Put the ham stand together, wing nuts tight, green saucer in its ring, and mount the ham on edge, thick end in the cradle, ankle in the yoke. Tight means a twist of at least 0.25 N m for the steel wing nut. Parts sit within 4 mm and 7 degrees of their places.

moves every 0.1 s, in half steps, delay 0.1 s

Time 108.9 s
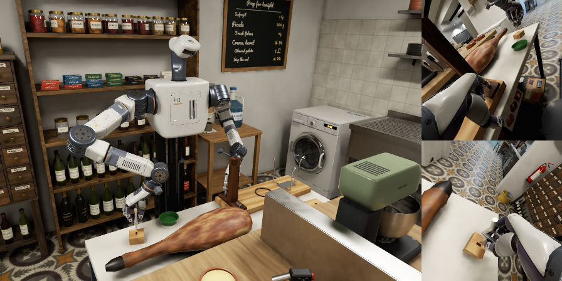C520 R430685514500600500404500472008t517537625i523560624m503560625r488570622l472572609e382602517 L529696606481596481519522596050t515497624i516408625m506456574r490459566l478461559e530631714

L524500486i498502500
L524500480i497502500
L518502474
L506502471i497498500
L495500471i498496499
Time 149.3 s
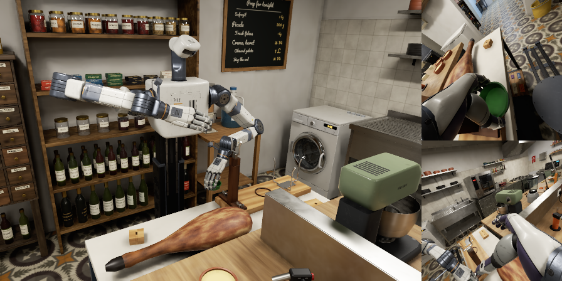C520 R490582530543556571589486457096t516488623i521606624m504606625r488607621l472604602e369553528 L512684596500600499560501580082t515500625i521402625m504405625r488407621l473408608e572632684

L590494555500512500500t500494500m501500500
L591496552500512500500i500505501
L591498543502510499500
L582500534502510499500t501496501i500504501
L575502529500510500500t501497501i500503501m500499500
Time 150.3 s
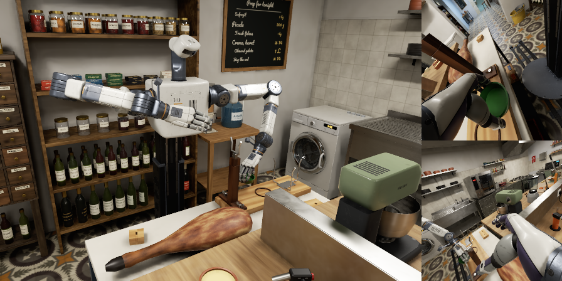C520 R490582530543556571589486457096t516488623i521606624m504606625r488607621l472604602e369553528 L558685615500600500575500566084t516502625i521402625m504404625r488407621l473408608e591579685

L589534458500520500500
L579534456500518500500t500486500i500509501r500501500
L548522471502510499500t500489500i500509501m500502500
L515506491502504499500i500508501
Lt500493501i500506501m500501500
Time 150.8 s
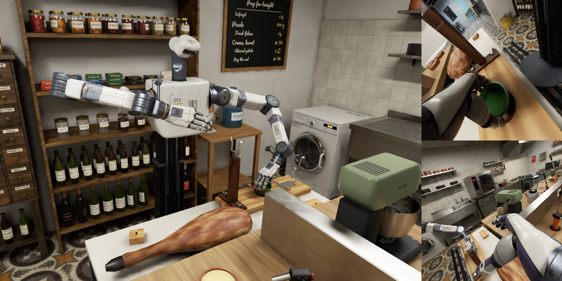C520 R490582530543556571589486457096t516488623i521606624m504606625r488607621l472604602e369553528 L578692606499600500584501554081t516499624i521402625m504405625r488408621l473408608e589601684

Lt500495501i500505501
Lt500497501i500504501m500499500
Lt500497501
Li500503501
Lt500494501i499505501m500501500
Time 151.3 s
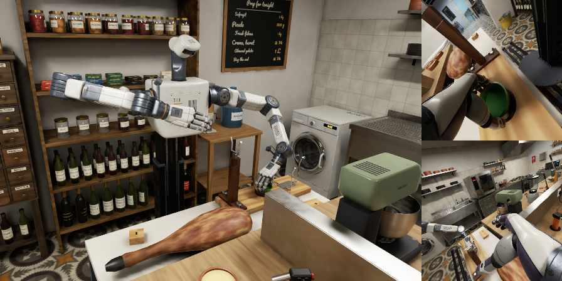C520 R490582530543556571589486457096t516488623i521606624m504606625r488607621l472604602e369553528 L578692606500600500585500553084t515502624i521402625m504404625r488408621l473408608e589601683

Lt501489501i499508501m500502500
Lt501483501i499511502m500504500
hold
Li500510501
Lt500487500i500510501
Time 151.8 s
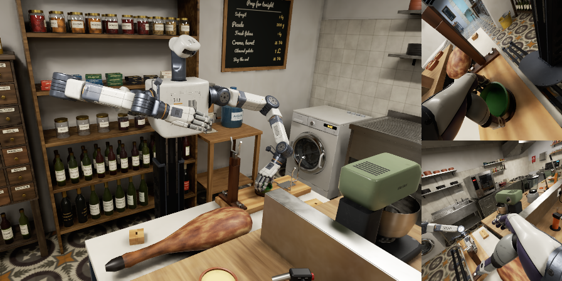C520 R490582530543556571589486457096t516488623i521606624m504606625r488607621l472604602e369553528 L578692606500600500585500553082t515500625i520402625m504405625r488408621l473408608e589601683

Li500509501
L500504500499500498500t500490500i500507501m500502500
L502510504495500494500t500493501i500506501m500501500
L503514505492500493500t500496501i500505501m500499500
L503514505493500494500t500497501i500504501
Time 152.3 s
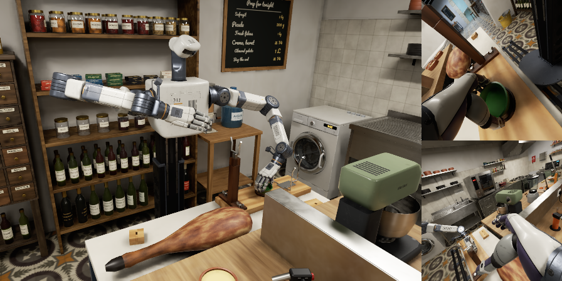C520 R490582530543556571589486457096t516488623i521606624m504606625r488607621l472604602e369553528 L578693606502600498585499553081t515500624i521402625m504405625r488408621l473408608e589601684

L501514502496500495500t500497501i500503501
L500512500
L500512500t501493501i499505501m500501500
L500512500t501489501i499508501m500502500
L499510503t501484501i499511502m500503500r500502500
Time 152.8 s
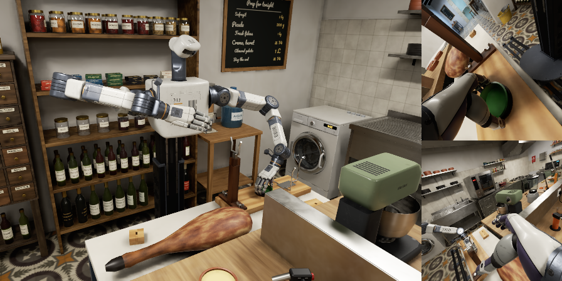C520 R490582530543556571589486457096t516488623i521606624m504606625r488607621l472604602e369553528 L579697606505600495584498553084t515502625i521402625m504404625r488408621l473408608e589602684

Lt501486501
L501508502t501489501i500508502
Lt500491500i500507501m501501500r500501500
Lt500492500
hold
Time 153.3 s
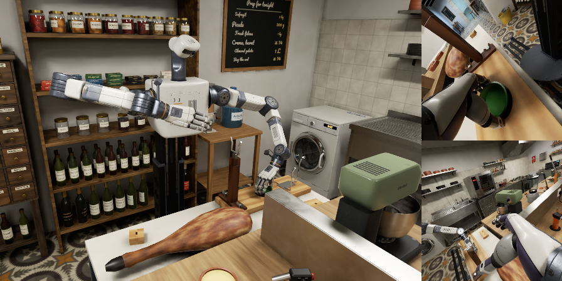C520 R490582530543556571589486457096t516488623i521606624m504606625r488607621l472604602e369553528 L579697606504600494584499553082t516500624i520402625m504404625r488409621l473408608e588602684

Lt500495501i500505501
L501506502t500496501m500500501r500500501
L500498504t500497501i500504501
L500490504504500498500t500497501i500503501m500499501
Lt500497500r500499499
L501494502t500494500i500507501m500501500
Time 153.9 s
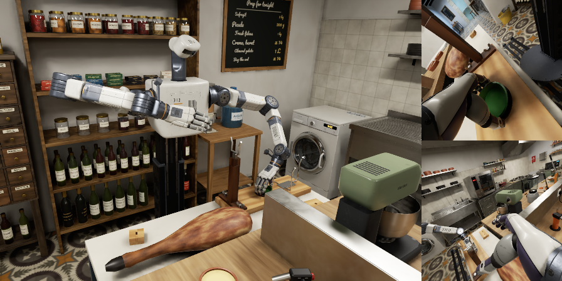C520 R490582530543556571589486457096t516488623i521606624m504606625r488607621l472604602e369553528 L579697607505600495584499554084t515501625i521401625m504404625r488408622l473408608e589601685

Lt501488501i500510502m500503500r500501500
L500498500t501486501i500510502r500502500
Lt501490501i499507501
Lt500493501i499506501m500501500r500501500
Lt500494501i499505501
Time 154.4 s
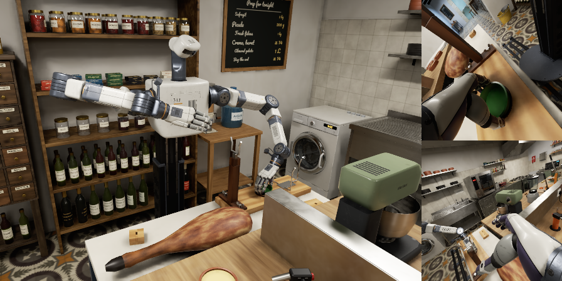C520 R490582530543556571589486457096t516488623i521606624m504606625r488607621l472604602e369553528 L579696607505600496584498553081t515500624i521402625m504405626r488409621l473408608e589601685

Lt500496501i500504501m500499500
hold
Lt500492501i500507501m500501500
Lt500487501i500510501m500502500
Lt500485501m500503500
Lr500501500
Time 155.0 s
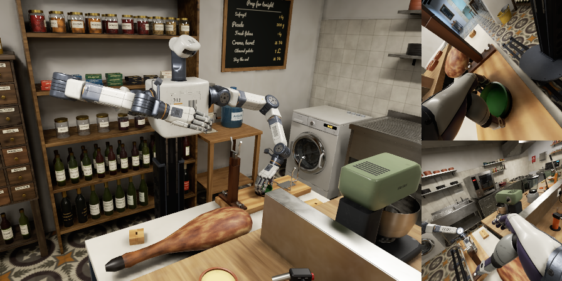C520 R490582530543556571589486457096t516488623i521606624m504606625r488607621l472604602e369553528 L579696607505600496584498554082t515501625i521403625m504405626r488408622l473408608e589601685

Lt500488501i499507502m500502500
L500502500497500499500t500491501i499506502m500501500
L500506500494500501500t500493500i499506501
L501510497t500492501i499509501
L500512500498500501500t501489501i500510501
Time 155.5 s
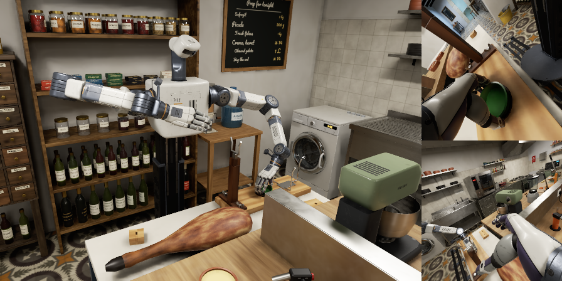C520 R490582530543556571589486457096t516488623i521606624m504606625r488607621l472604602e369553528 L579697607505600493584500554082t515500624i520402625m504405626r487408622l473408608e589601685

L501510502t501491501i500507501
L501510502t501493501i500505501m500499500
Lt501495501i500504501
Lt501496501i500503501m500498501r501500500
Lt501497501i500503501
hold
Lt501492500i500507501m499499500
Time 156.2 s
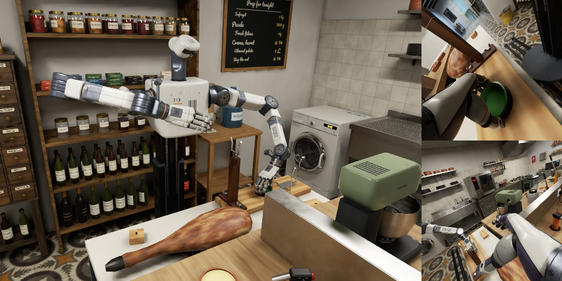C520 R490582530543556571589486457096t516488623i521606624m504606625r488607621l472604602e369553528 L579697606504600492584501554083t515502625i521401625m504405625r488408622l473408608e588602685

L499506503t501487500i500510501m499500500r499501500
L499498503t501485501i499511502m499501501
L499494503t501491501i499507501
L499494503t501494501i500505501m500501500r500501500
Lt500496501i500505501m501500500
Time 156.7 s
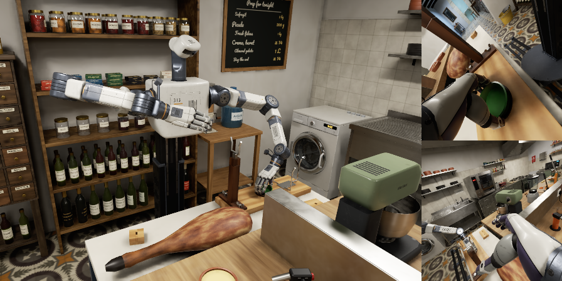C520 R490582530543556571589486457096t516488623i521606624m504606625r488607621l472604602e369553528 L579697607504600493584500554081t516499624i520402625m503405626r487408622l473408608e589601685

Lt500497501i500504501m501499500r501500500
Lt500497501i500503501
Lt500494501i499506501
Lt500489501i499509502m500502500
Lt500483501i499512502m500503500r500502500
Lt500480500i500513501m500504499
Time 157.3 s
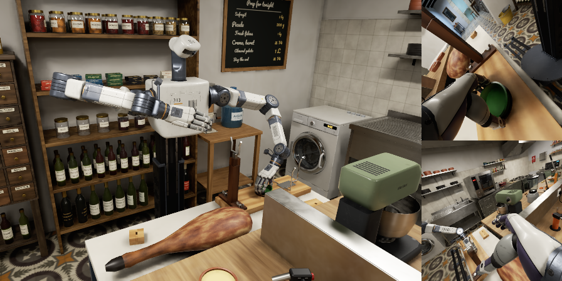C520 R490582530543556571589486457096t516488623i521606624m504606625r488607621l472604602e369553528 L579696607505600493584500554083t516501625i520402625m504405626r488408622l473408608e589600685

Lt500482500
Lt500485500i500510501m500503500
Lt500488501i499508502m500502501
Lt500490501i499507502m500501501r500501500
Lt500492501m500501500
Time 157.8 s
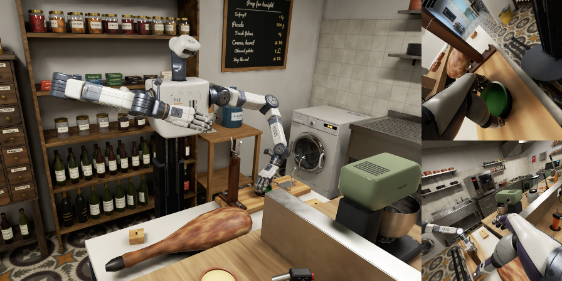C520 R490582530543556571589486457096t516488623i521606624m504606625r488607621l472604602e369553528 L579696607505600493584500554080t516499624i521402625m504405625r488409621l473408608e589600685

Lt500493501i500507501
L500502500498500501500t500494501i500506501
L502508499497500504500t500494501m500500499r500500501
L502510499
L501512502498500501500i500506501
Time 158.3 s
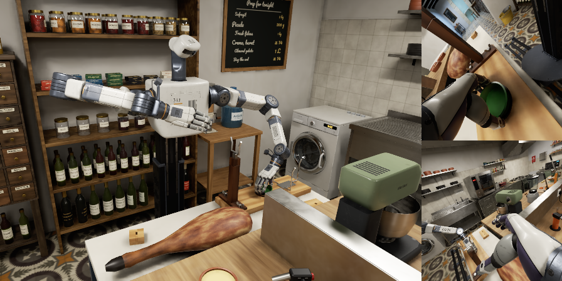C520 R490582530543556571589486457096t516488623i521606624m504606625r488607621l472604602e369553528 L579697607504600492584501554082t515501624i521402625m504405625r488408622l473408608e588601685

L501512502m500500501r500499499
hold
hold
Lt502493501m500501500r500501500
L501506502i499507501
L502498504
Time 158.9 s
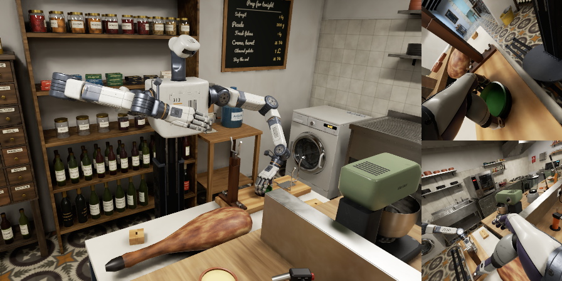C520 R490582530543556571589486457096t516488623i521606624m504606625r488607621l472604602e369553528 L579698607503599491584502554082t515501625i521402625m504404625r488407621l473408608e588602685

L502494504i500506501r500501500
Lt501492500m500502500
hold
Lt500494500m500501500
Lt500497501i500505501m500499500
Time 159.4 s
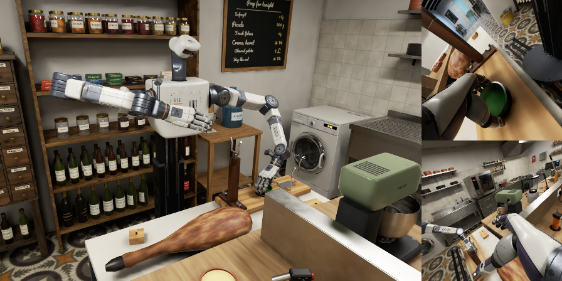C520 R490582530543556571589486457096t516488623i521606624m504606625r488607621l472604602e369553528 L579697607503600491584502554080t516499624i520402625m504405625r488409621l473408608e588601685

Lt500498501i500504501
Lt500499501i500503501
Lt500498500
Lt500494500i500505501
Lt500489501i500508501m500502500
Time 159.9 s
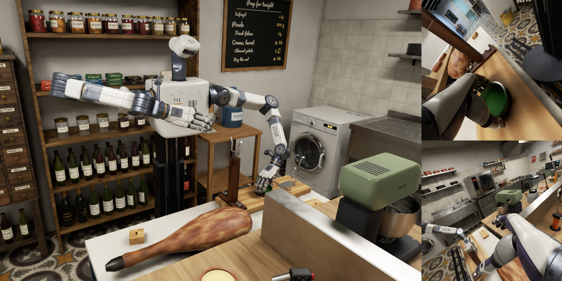C520 R490582530543556571589486457096t516488623i521606624m504606625r488607621l472604602e369553528 L579697607503600491584502554083t515501625i521402625m504404625r488409621l473408608e588601685

Lt500489501i500508501
Lt500492501i500506501m500501500
Lt500496501i499504501
Lm500499500
Lt500497500i499504501
L500504500497500504500t500495500i500506501
L500508500494500507500t500491501i500508501m500501500
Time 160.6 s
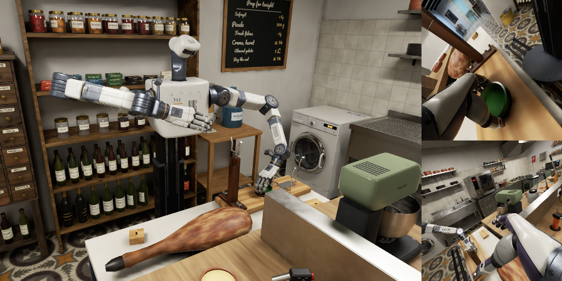C520 R490582530543556571589486457096t516488623i521606624m504606625r488607621l472604602e369553528 L579697607503599490584503554082t515500624i520402625m504405625r488409621l473408608e588601685

L500512500495500504500t500492501i500506501
L498514501t501495501i500504501
L498514501499500503500t501496501i500503501m500499500
Lt501497501
Lm500498500
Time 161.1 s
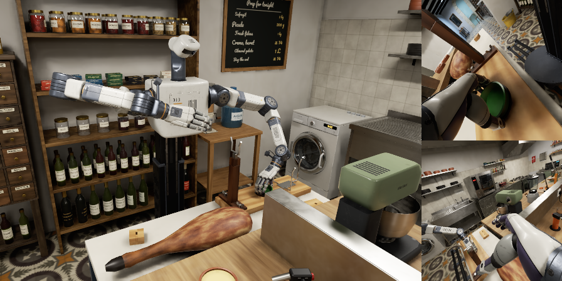C520 R490582530543556571589486457096t516488623i521606624m504606625r488607621l472604602e369553528 L579698607500599488584507554084t515502624i521402625m504405625r488409621l473408608e588603686

Lt501492501i500505501m500501500
Lt501487501i500507501m500502500
Lt501485501i499508501
Lt501486501
L498508501499502503500t502488501i500506501
L498504501497502504500t502490501i500505501
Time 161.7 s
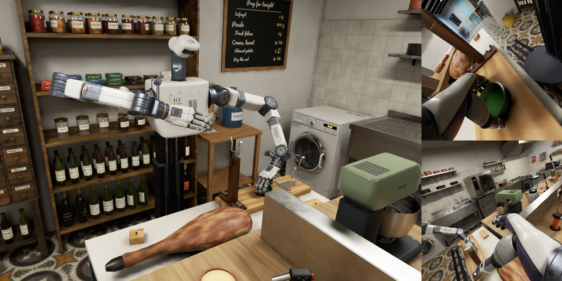C520 R490582530543556571589486457096t516488623i521606624m504606625r488607621l472604602e369553528 L579698607501599488584506554083t515502624i520403625m504405625r488409621l473408608e588603686

L498500501t501492501i500504501m500501500
Lt501494501i500503501m500499500
L498502501t501496501
Li500503501
Lt501494501i500505501
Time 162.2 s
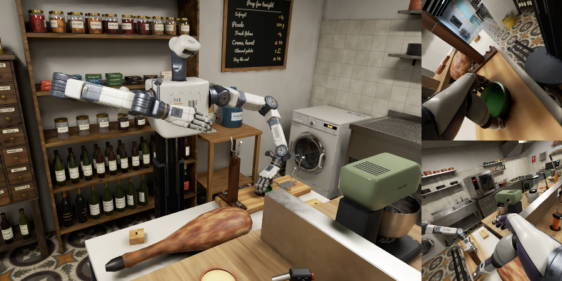C520 R490582530543556571589486457096t516488623i521606624m504606625r488607621l472604602e369553528 L579698607499599487585507553084t515502624i520402625m504405625r488409621l473408608e588602686

Lt501490501i500507501m500501500
Lt501486501i500508501m500502500
hold
Lt502488501i500506501
Lt502491501i500505501m501500500
Lt502494501i500504501m500499500
Lt501495501i500503501
Lt501496501m500499500
Lt501494501i500505501
Lt502490501i500507501m500501500
Lt502486501i499508501m500502500
hold
Lt502489501i500506501
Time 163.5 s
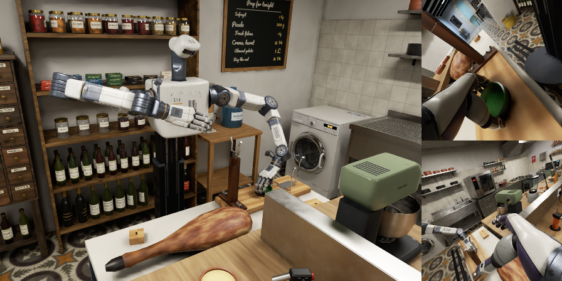C520 R490582530543556571589486457096t516488623i521606624m504606625r488607621l472604602e369553528 L579698607499599487585507553082t515501624i520403625m504406625r488409621l473408608e588602686

Lt502492501i500505501m500499500
Lt501494501i500504501
Lt501495501
hold
Lt502493501i500506501
Lt502490501m500501500
Lt502489501i500507501
Li500506501
Lt502491501i500505501
Lt501493501i500504501
Lt501494501m500499500
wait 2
Lt502492501i500506501
Lt502491501m500501500
Lt502490501
hold
Lt502491501
Lt501492501i499505501
Lt501493501i499504501
Lm500499500
Lt502494501
Lt502493501i500506501
Lt502491501i500507501m500501500
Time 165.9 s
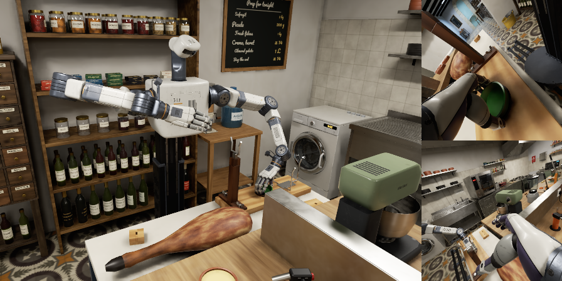C520 R490582530543556571589486457096t516488623i521606624m504606625r488607621l472604602e369553528 L579698607499599487585507553083t515502624i520403626m504405625r488409621l473408608e588602686

Lt501490501
hold
Lt501491501i500505501
Lt501492501
Lt501493501i500504501
hold
Lm500499500
Li500505501
Li500506501
Lt502492501m500501500
Lt502491501
hold
L498502496
L498502492
Lt501492501i500504501
L498506496t499492501m500499500
Lt498492501i500503500
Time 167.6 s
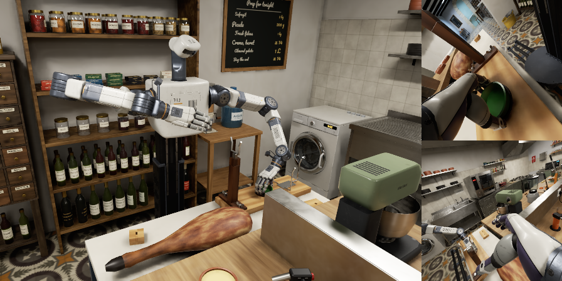C520 R490582530543556571589486457096t516488623i521606624m504606625r488607621l472604602e369553528 L579698606500599487585507553084t517503624i521403626m504405625r488409621l473408608e588603685

hold
Lt498490501i500504500
Lt498491501i500503501
Lt498492501i500502501
L498506496t497493501
